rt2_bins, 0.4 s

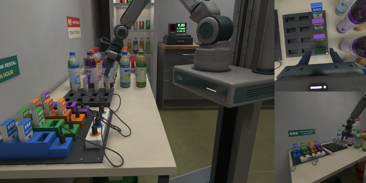R 420 -379 122, 33 -13 -94, -37 -93 0, 64. Base. Camera 706 685 357, -38 -87 -30, -92 40 0

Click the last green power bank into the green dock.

0 129 128 110 128 128 128 106 128 128 128
